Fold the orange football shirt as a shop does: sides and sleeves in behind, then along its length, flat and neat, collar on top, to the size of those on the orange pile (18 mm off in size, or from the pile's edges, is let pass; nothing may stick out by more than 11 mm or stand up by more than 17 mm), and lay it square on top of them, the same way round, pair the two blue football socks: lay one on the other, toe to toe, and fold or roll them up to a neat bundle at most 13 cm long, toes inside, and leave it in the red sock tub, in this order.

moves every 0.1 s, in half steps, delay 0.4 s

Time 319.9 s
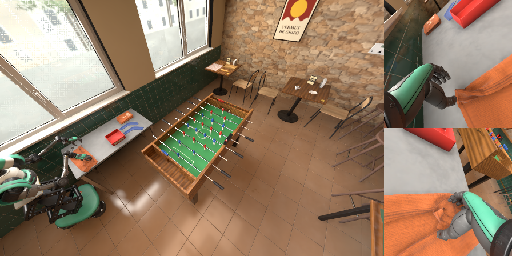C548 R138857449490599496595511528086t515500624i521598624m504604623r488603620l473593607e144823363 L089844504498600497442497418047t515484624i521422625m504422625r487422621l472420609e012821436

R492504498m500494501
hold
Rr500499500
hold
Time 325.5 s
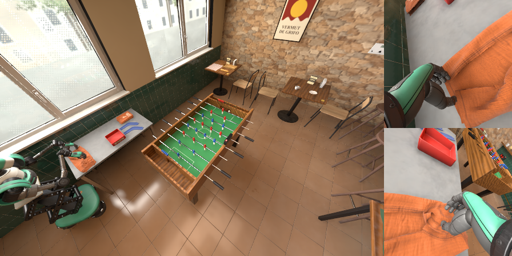C548 R138842447492600497589509545030t515524624i521570625m504569625r488571621l473573609e149821363 L076853486487597480445476420047t515484624i521422625m504422625r487422621l472420609e001821427

R497516512495516512500e501486516 L500488500
R495518512495516512500e503484516 L500486498502500498500
R493522510495514510500e505486514 L500484500
R492524510498512508500e507486510 L500482500502502498500
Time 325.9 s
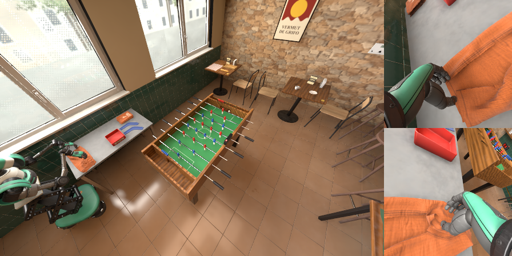C548 R138844450486599495591515538030t515524624i521570625m504569625r488571621l473573609e147820365 L076852486487597480445476420047t515484624i521422625m504422625r487422621l472420609e001821428

R490530505500510504500e508490506 L498480500504502498500
R488530503500508502500e508492504 L496478500504500498500
R482520503e502492508 L496480500504500496500
R474506507e497492512 L498482500
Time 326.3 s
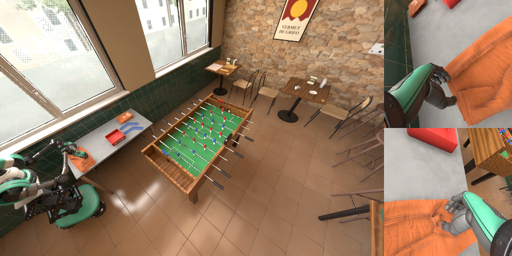C548 R136849452477597493594524526030t515524624i521570625m504569625r488571621l473573609e148816369 L076849486488598482444478420047t515484624i521422625m504422625r487422621l472420609e001821428

R466500506e495488516 L498482500504500498500
R460500506e495484518 L498482502504500498500
R460498506e495482518 L498484502504500498500
R458502506e493482520 L498488500502500498500
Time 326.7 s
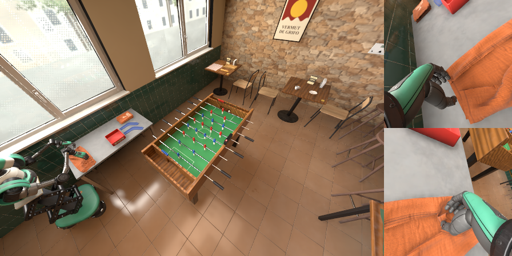C548 R132853453476597494594524523030t515524624i521570625m504569625r488571621l473573609e149814371 L075844486490598485444482419047t515484624i521422625m504422625r487422621l472420609e000820428

R458504506e493482520 L498488500502500496500
R460506504e493482518 L498488500504500496500
R466502502500500498500e493486516 L498490500
R474494501500498498500e495486512 L500490500504500498500
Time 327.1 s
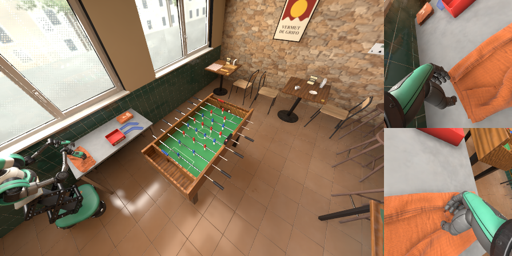C548 R123854455476597494594524523030t515524624i521570625m504569625r488571621l473573609e147810375 L075841486491599488443485419047t515484624i521422625m504422625r487422621l472420609e000820427

R480478499502494498500e505480512 L500488500504500498500
R484464499502492496500e513470515 L498488500504500496500
R490462499502490494500e517466515 L498490500
R496464500502488494500e521464513 L500492500502500498500
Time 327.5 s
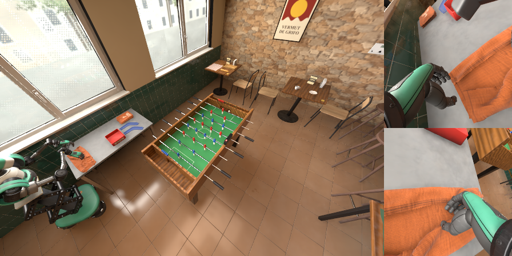C548 R116854455478597494594523523030t515524624i521570625m504569625r488571621l473573609e146807378 L074839486493599490443488419047t515484624i521422625m504422625r487422621l472420609e000820427

R502466496502486494500e526464507 L500494500502500498500
R504470492502486494500e528464503 L500496500502500498500
R507472490502486494500e528468501 L500494498
R509476486502486494500e528474497 L498496498502500500500
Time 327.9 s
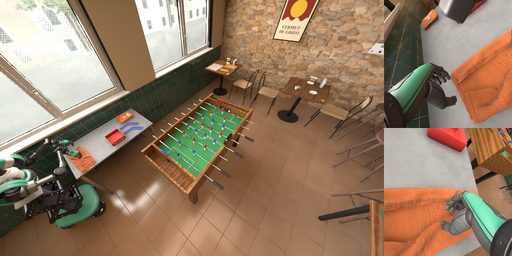C548 R114847455482598494593519530030t515524624i521570625m504569625r488571621l473573609e150800381 L074837487495600493443491418047t515484624i521422625m504422625r487422621l472420609e000820426

R511478485502488494500 L498496500
R513478487502488494500 L500496500502500498500
R511482487500488496500
R511484487500490496500 L500498500
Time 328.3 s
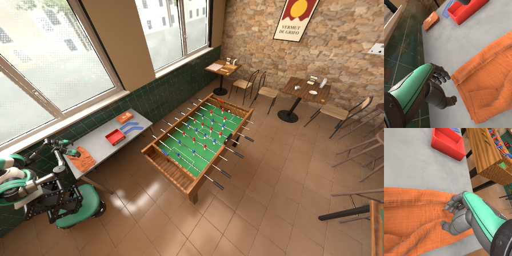C548 R115841453487599495590514540030t515524624i521570625m504569625r488571621l473573609e156794381 L074836487496600494443493418047t515484624i521422625m504422625r487422621l472420609e000820425

R511488487502492496500 L500498500502500500500
R511490489502494496500
hold
hold
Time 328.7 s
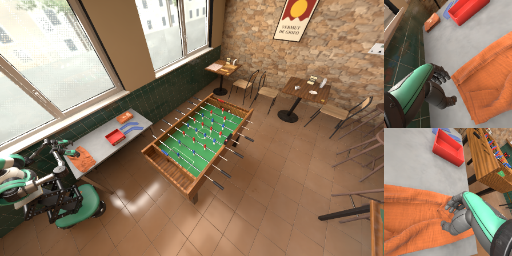C548 R118838450490599495587511547030t515524624i521570625m504569625r488571621l473573609e159792379 L074836487497600495443494418047t515484624i521422625m504422625r487422621l472420609e000820425

R500500500
hold
R502498498t500498500i500502500m500502500r500501500l500501500 L502498500t500497500i500502500m500502500r500503500l500503500
R512492495500496500500 L510492497500502498500t500494500i500505500m500504500r500505500l500505500
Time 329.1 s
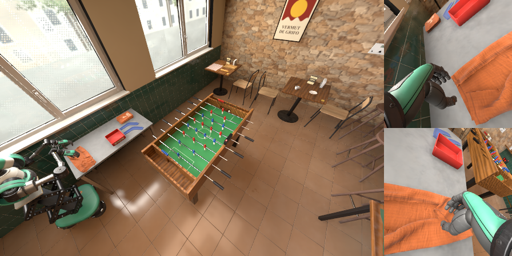C548 R119836449493600496586508550030t515524624i521570625m504569625r488571621l473573609e162791378 L074836487497600496443495418047t515484624i521422625m504422625r487422621l472420609e000820425

R525486489502492500500i500501500 L520486493l500505500
R537480484504490500500l500501500 L531482490500504496500t500496500i500505500m500504500r500504500
R545476480504488500500 L537478488500506496500t500497499i500501500m500500501
R553474477504484500500e552480455 L543474486500506496500t501488498i500505499m500503500l500501500
R557472475504482500500 L549474484500508494500t500499500i500501500m500500501
R561474475504480498500 L557476483500508494500t500493499i500505499m500503499
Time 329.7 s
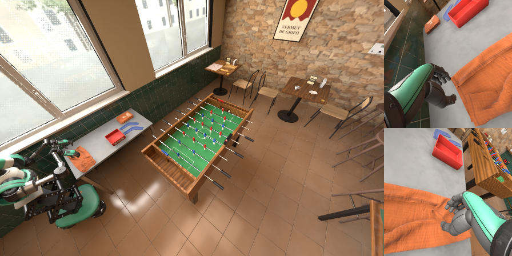C548 R123834447493600496584508554034t514523624i521572625m504571625r488572622l473573609e167790374 L077834486498600496442495419038t515479624i521427625m504426625r487426621l472425609e000820427

R565476477506480498500 L561478479500508494500t499506501i500498501m500501500
R569480477506480500500 L565480479500508494500
R569484477504482500500 L567486477498510494500
R569486477504484500500 L571488476498510496500
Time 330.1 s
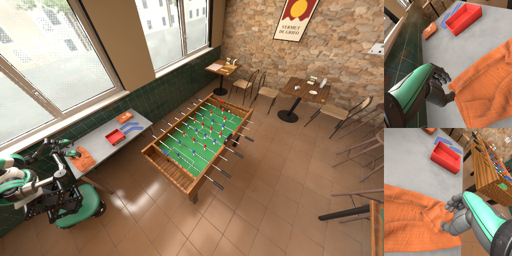C548 R134829442493600499577506564034t514523624i521571625m504571625r488572622l473574609e179787363 L087828483501600496437498422029t516473624i521430625m504428625r487428621l472426609e005820432

R567488479504484502500e530482429 L571488476498508496500
R567490481504484502500 L571490478498506496500
R565490485504486500500 L571492476498508496500
R561492487504488500500 L569494475498508498500
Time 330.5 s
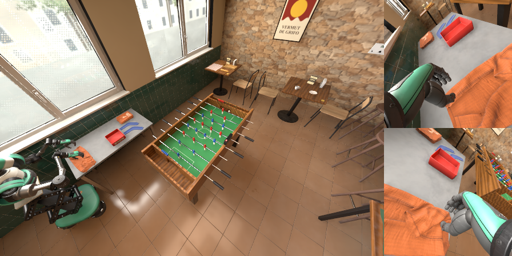C548 R149825438494600502567503574034t514523624i521571625m504571625r488572622l473574609e187784348 L102825478504600496432500426034t515477624i521428626m504429625r487428621l472426609e016821438

R557494489504488500500 L565494477498506498500
R549496490504488500500 L559496479498506496500
R542496492502490500500 L553496481498506496500
R536496494502492500500 L543498484
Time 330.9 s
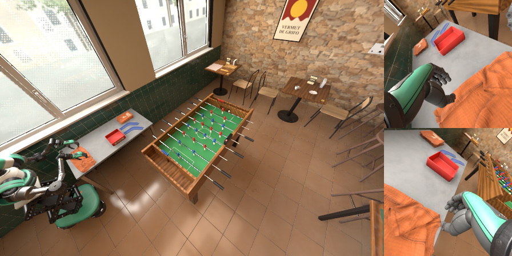C548 R161823435493600503559502581034t514523624i521571625m504571625r488572622l473574609e191782337 L116823474506600495429501430034t515478624i521428626m504429625r487428621l472426609e025821440

R528498495502494500500 L535500488500502498500
R514500497502496500500 L518500493500502498500
hold
hold
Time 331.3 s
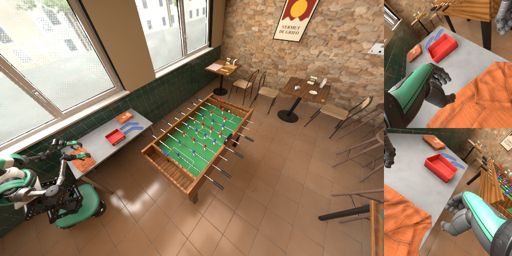C548 R173822433492600505551500586034t514523624i521571625m504571625r488572622l473574609e193780327 L130822469507599493425501434034t515478624i521428626m504429625r487428621l472426609e038821442

hold
R500500500 L500500500
hold
B499498501
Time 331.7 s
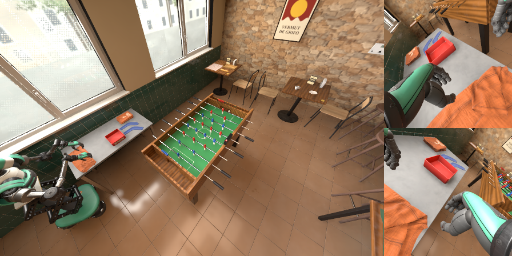C548 R176822432492599506549499587034t514523624i521571625m504571625r488572622l473574609e193780325 L134822467508599493424501435034t515478624i521428626m504429625r487428621l472426609e040821442

L500498500 B497492503
B493484507
B490475510
B487467513
B484461515
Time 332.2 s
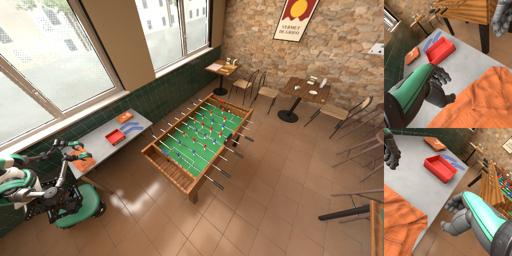C548 R176822432492599506549499587034t514523624i521571625m504571625r488572622l473574609e193780325 L133822467508599493425501434034t515478624i521428626m504429625r487428621l472426609e041821440

B482457518
B482454519
B482453519
B481454519
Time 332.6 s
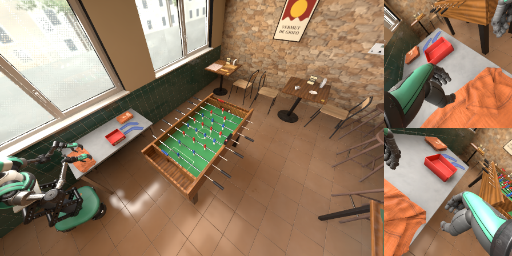C548 R179822425492600505546499589034t514523624i521571625m504571625r488572622l473574609e201780317 L136822458508599493427501432034t515478624i521428626m504429625r487428621l472426609e044821427

B482456518
B484459517
B486464515
B488471512
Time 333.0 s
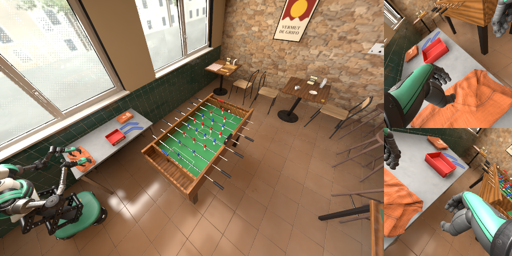C548 R185822412491599505541499591034t514523624i521571625m504571625r488572622l473574609e213780305 L140822443509599493431501428034t515478624i521428626m504429625r487428621l472426609e050821406

B491479508
B495487505
B498494503
B499495507
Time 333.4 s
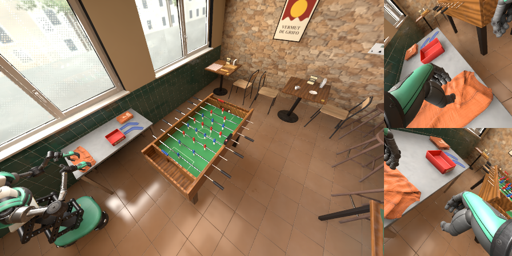C548 R191822401491599505537499593034t514523624i521571625m504571625r488572622l473574609e223780297 L144822430509599494434501425034t515478624i521428626m504429625r487428621l472426609e056821390

B499488515
B498479525
B498471533
B498464541
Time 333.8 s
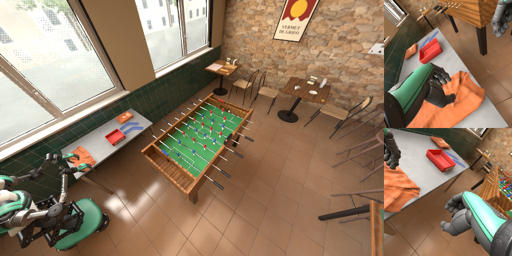C548 R193822398491599505535499594034t514523624i521571625m504571625r488572622l473574609e225780296 L145822426509599494435501424034t515478624i521428626m504429625r487428621l472426609e057821386

B498457549
B498452556
B498448561
B498445565
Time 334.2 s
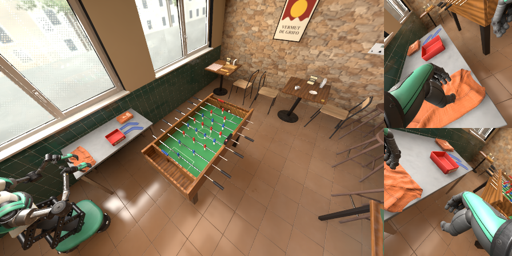C548 R192822400491600504528499596034t514523624i521571625m504571625r488572622l473574609e235780301 L142822424510599495442501419034t515478624i521428626m504429625r487428621l472426609e058821375

B498443567
B498441568
B498441568
B498443567
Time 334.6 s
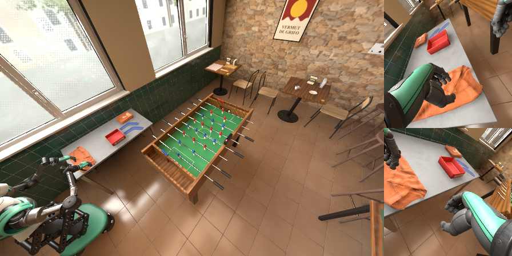C548 R192822403490599502511499599034t514523624i521571625m504571625r488572622l473574609e251780313 L139822418510599496456501410034t515478624i521428626m504429625r487428621l472426609e065821355

B498446564
B498449560
B498454554
B498460547
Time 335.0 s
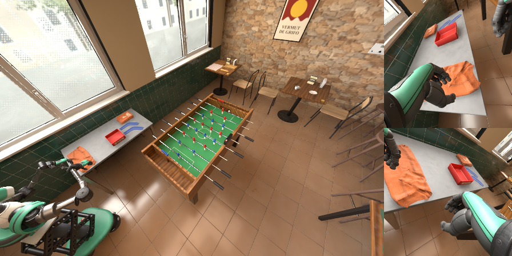C548 R191822406490599500491499600034t514523624i521571625m504571625r488572622l473574609e267780330 L136822410511599499475501403034t515478624i521428626m504429625r487428621l472426609e076821334

B498466540
B498473532
B498481522
B499489513
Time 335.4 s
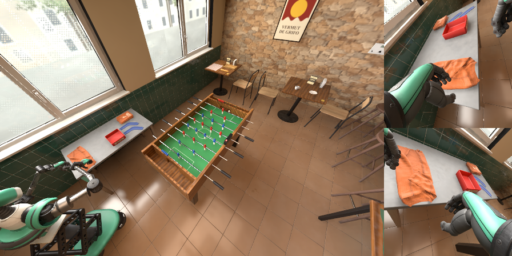C548 R190822409490599498474499596034t514523624i521571625m504571625r488572622l473574609e277780346 L135822404511599501493501400034t515478624i521428626m504429625r487428621l472426609e088821318

B500495506
B503494507
B508487515
B514478525
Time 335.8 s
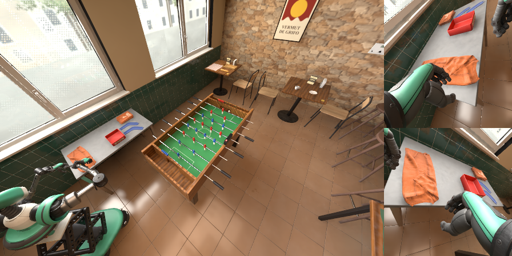C548 R189822410490599498466499594034t514523624i521571625m504571625r488572622l473574609e281780354 L135822400511599501501501400034t515478624i521428626m504429625r487428621l472426609e094821312

B519470534
B523463542
B527458549
B531453555
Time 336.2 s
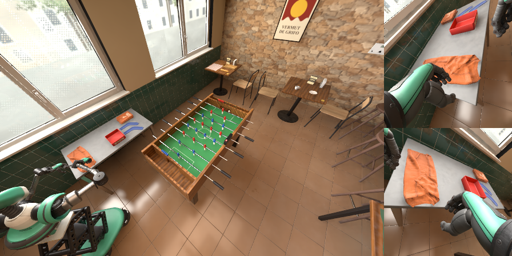C548 R187821412491600498462499593034t514523624i521571625m504571625r488572622l473574609e282780362 L133821401511599502505502400034t515478624i521428626m504429625r487428621l472426609e097821312

B535449561
B537445565
B538443568
B539442569
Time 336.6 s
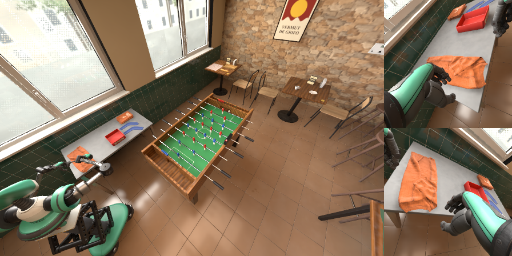C548 R184822425491599496451499587034t514523624i521571625m504571625r488572622l473574609e284780389 L132821407510599503518501402034t515478624i521428626m504429625r487428621l472426609e108821314

B540442569
B539443568
B537445566
B534448562
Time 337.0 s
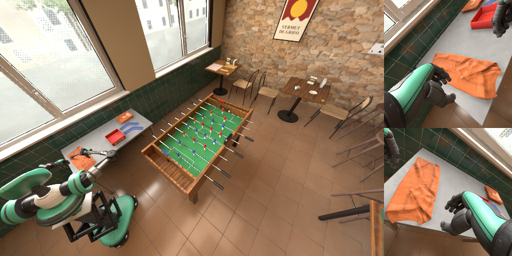C548 R175822443492599494434499576034t514523624i521571625m504571625r488572622l473574609e280780428 L127822415509599505536501407034t515478624i521428626m504429625r487428621l472426609e122821319

B531453556
B528458550
B524463543
B519469535
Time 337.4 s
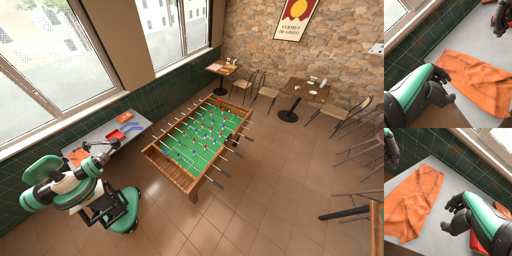C548 R162822459493599493421499561034t514523624i521571625m504571625r488572622l473574609e268780464 L121822422508599507554501416034t515478624i521428626m504429625r487428621l472426609e135821327

B514477527
B509485518
B505493508
B505498503
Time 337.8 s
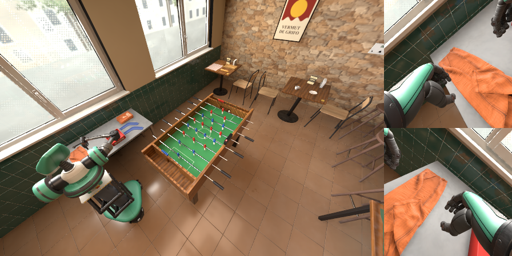C548 R151822469494599492413499549034t514523624i521571625m504571625r488572622l473574609e256780487 L116822426507599508566501425034t515478624i521428626m504429625r487428621l472426609e142821333

B512499505
B521497508
B526495510
B525495510
